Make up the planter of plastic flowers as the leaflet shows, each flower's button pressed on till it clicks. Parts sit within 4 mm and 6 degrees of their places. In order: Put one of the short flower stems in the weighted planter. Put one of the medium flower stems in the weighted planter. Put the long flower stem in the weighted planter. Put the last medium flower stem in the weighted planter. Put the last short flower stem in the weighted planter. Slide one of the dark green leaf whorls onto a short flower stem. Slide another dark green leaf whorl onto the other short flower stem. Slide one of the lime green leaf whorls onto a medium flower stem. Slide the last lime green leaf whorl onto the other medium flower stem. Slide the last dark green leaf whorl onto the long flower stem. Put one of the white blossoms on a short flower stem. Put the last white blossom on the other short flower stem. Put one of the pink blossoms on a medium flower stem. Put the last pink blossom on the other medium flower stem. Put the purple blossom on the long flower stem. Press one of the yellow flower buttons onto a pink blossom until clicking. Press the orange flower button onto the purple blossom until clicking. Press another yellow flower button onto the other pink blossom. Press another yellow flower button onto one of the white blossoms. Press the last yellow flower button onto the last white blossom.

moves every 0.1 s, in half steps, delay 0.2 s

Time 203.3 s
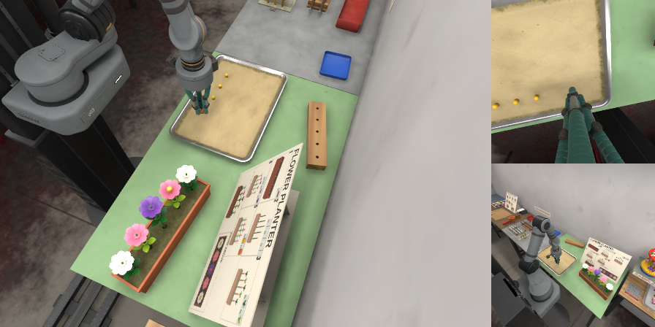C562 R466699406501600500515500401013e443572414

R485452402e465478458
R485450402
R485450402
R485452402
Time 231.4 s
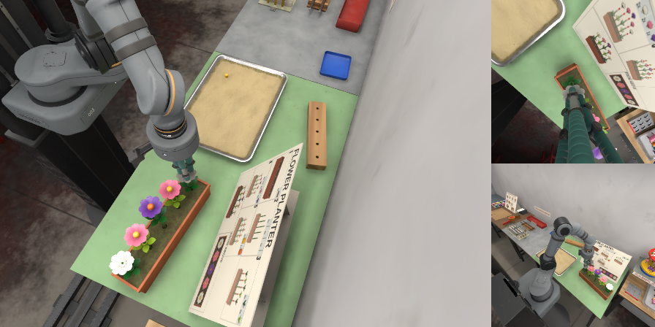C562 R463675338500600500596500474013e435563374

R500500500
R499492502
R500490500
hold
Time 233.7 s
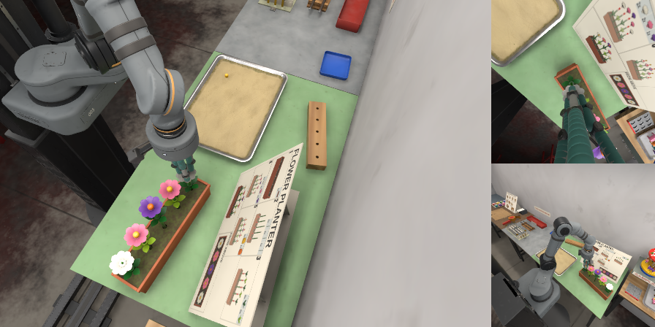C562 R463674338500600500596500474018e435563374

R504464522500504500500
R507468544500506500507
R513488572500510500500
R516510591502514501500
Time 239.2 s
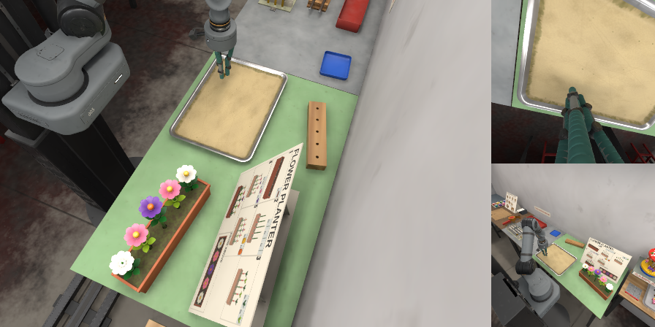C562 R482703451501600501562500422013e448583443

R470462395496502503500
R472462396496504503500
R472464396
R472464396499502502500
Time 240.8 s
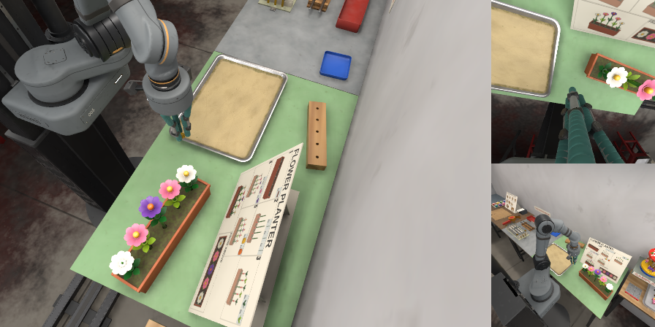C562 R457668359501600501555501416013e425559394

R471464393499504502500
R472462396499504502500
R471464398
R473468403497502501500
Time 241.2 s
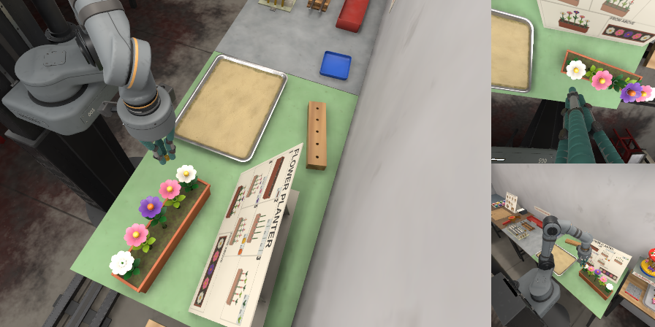C562 R451661340500600501553501415013e425559386

R477472409
R475484404500504500500
R474496397
R472508392498502499500
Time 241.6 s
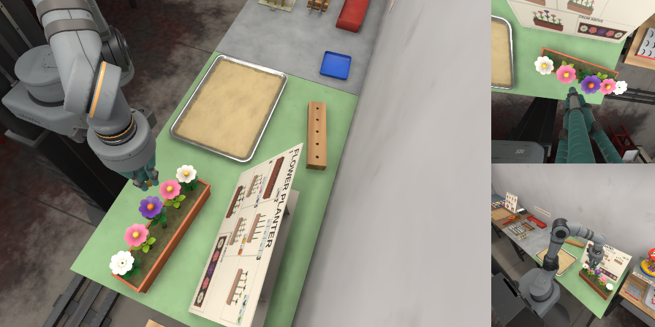C562 R445654316500600501551501414013e425561368

R470518392498504499500
R472530396
R474540401
R480550425496502498500e497538436
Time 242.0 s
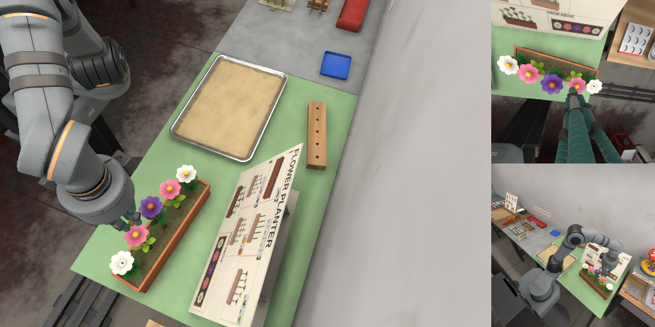C562 R438658293499600502549502413013e425567347

R487554451
R496542478496502500500
R500528491
R503516499
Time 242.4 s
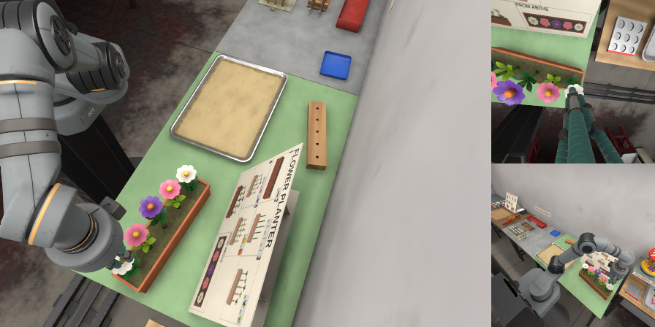C562 R435667282500600501549501413013e424573336

R502506501
hold
hold
hold
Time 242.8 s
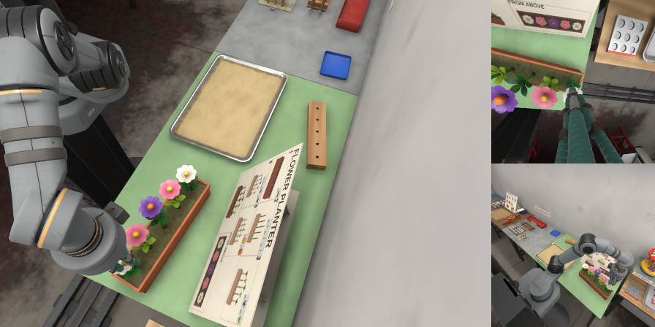C562 R435670281500600500548500412013e425574335

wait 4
R492504503
R485508503
R482512504
R487514503
R495516502
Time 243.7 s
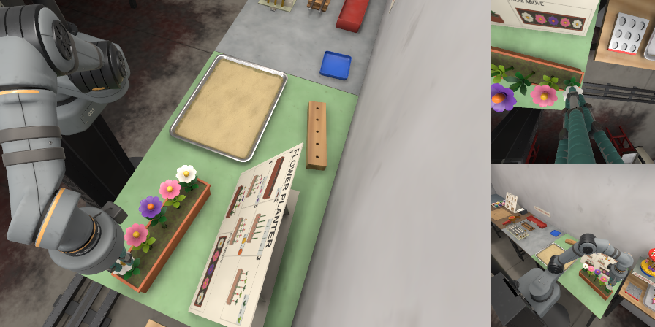C562 R433671282500600500548500412013e424574335

R498516499
R500514500
R500512500
hold
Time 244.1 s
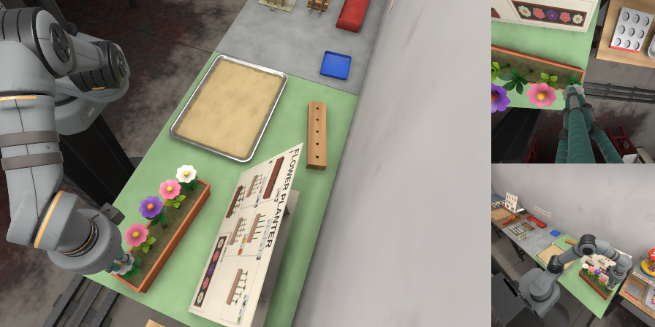C562 R432674282500600500548500412013e423575334

hold
R500500500
R502494501
R500492500
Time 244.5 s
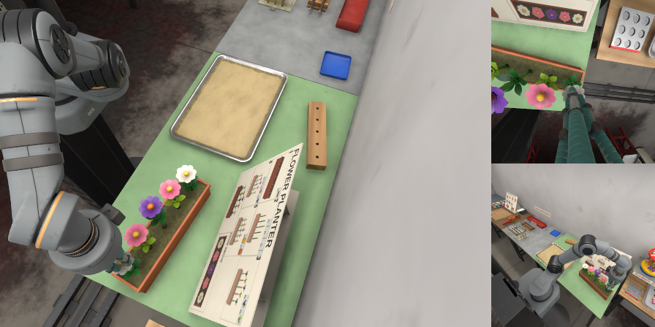C562 R432675282500600500548500412013e423575334

R500492500
hold
hold
hold
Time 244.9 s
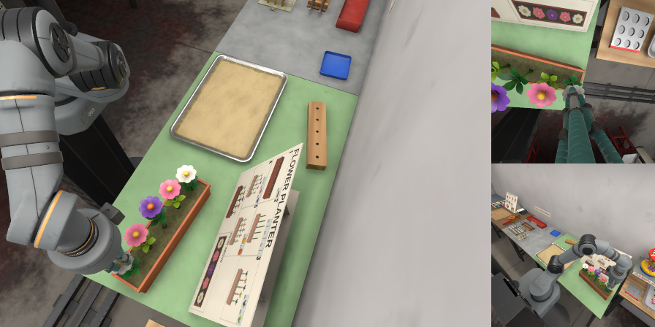C562 R432674282500600500548500412013e423574335

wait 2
R500504500
R500506500
R500506500
R500504500
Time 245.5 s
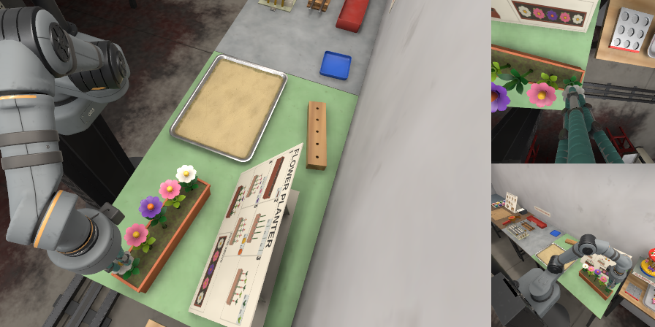C562 R432674282500600500548500412013e423575334

hold
hold
hold
R500500500500500500510
R500500500500500500505
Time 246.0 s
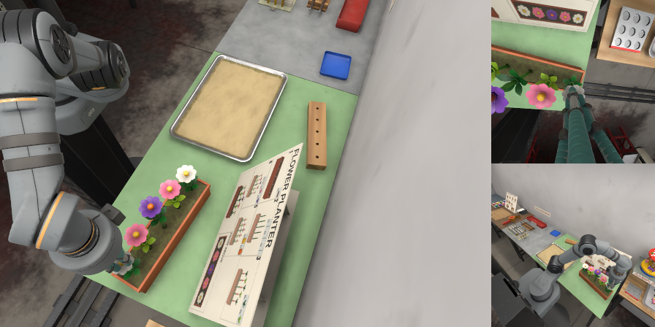C562 R432675282500600500548500412013e423575334

hold
hold
hold
hold
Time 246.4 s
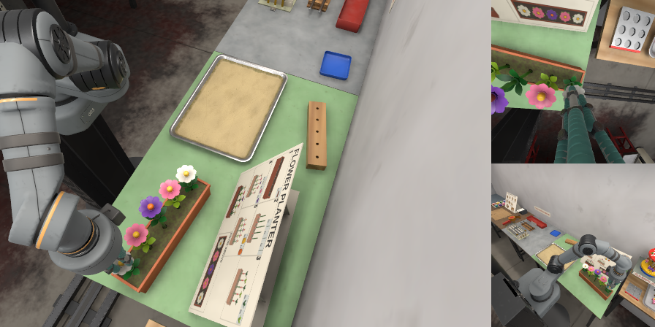C562 R432675282500600500548500412018e423575334

R500488500
R499472502500500500540
R500450509500500500540
R499430520500500500540
R499422538500500500540
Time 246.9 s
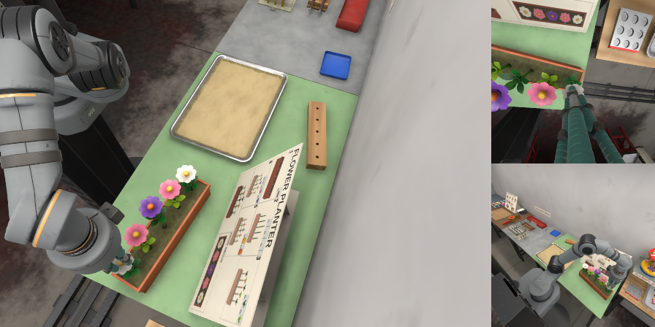C562 R432672282500600500548500412018e423574335

R500424556502500501540
R499432567502500501540
R500442570502500501540
R499454563502500501540
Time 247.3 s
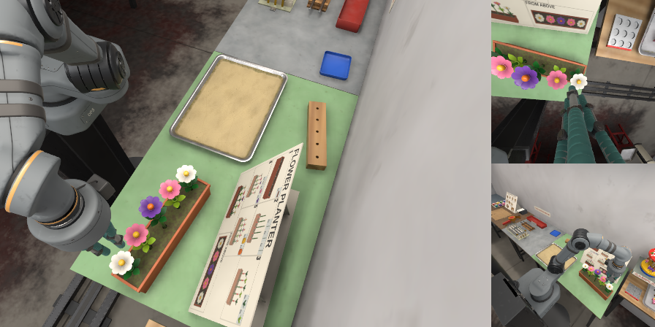C562 R432654291500600499548499412026e421564350

R499464551502500501540
R499476533504500500540
R499486520504500500540
R500496509502500501540
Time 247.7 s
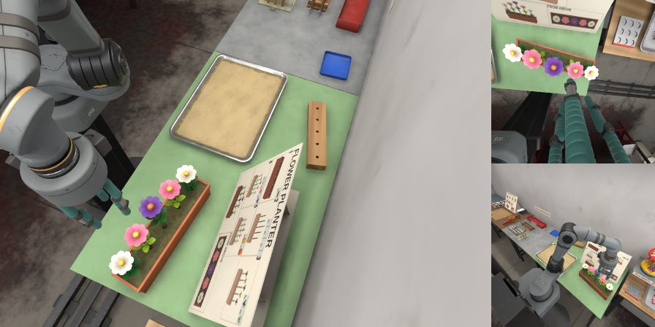C562 R432645303500600499548499412056e420560361

R500498504502500501540
R501500503502500501540
R500500500500500500536
hold
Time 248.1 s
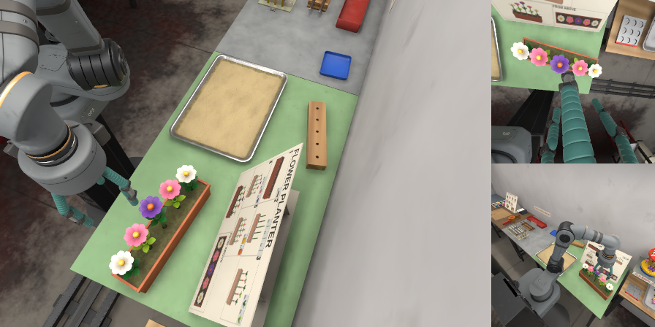C562 R431643305500600500548500412097e420560362

hold
hold
hold
hold
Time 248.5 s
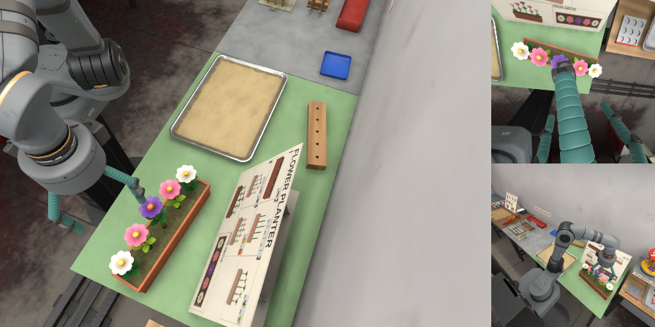C562 R431643306500600500548500412128e420560363

hold
hold
hold
hold
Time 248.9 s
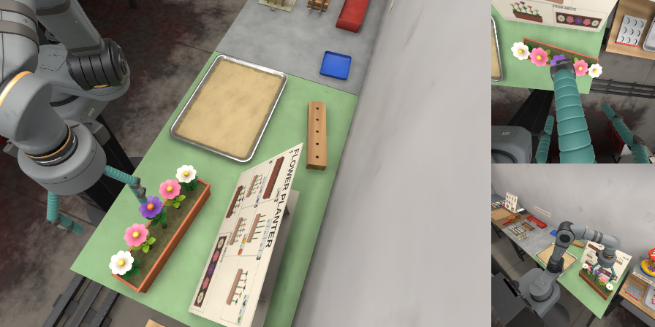C562 R432643305500600500548500412128e420560363

hold
hold
hold
hold
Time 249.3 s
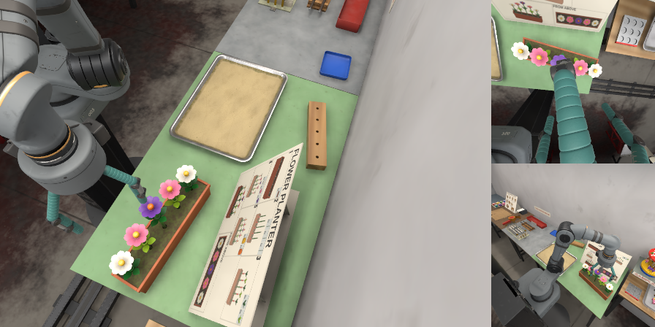C562 R432643305500600500548500412128e420560363

done
